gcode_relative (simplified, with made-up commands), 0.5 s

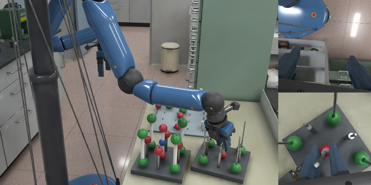R 491 -530 91, 40 19 -90, 43 -90 0, 23. L 196 216 148, 0 0 -100, 54 84 0, 94. Base. Camera -114 -1432 761, 27 87 -41, 96 -29 0

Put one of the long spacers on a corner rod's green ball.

T1 G91 G1 X-0.3 Y1.2 Z83.4
